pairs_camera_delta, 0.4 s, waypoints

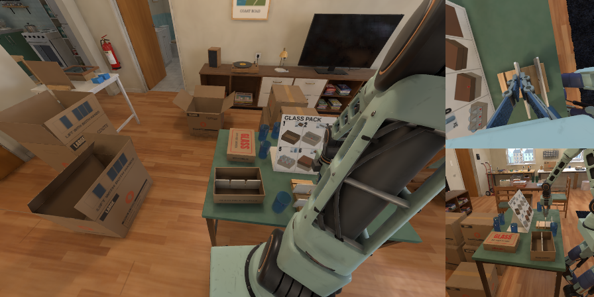R 412 159 628, 24 69 68, -9 71 -70, 4. Base. Camera 667, 0 -70 -72

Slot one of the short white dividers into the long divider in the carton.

position x=-36 y=-47 z=-11 rotation rx=-0.9 ry=-11.0 rz=-8.0 grip=-4
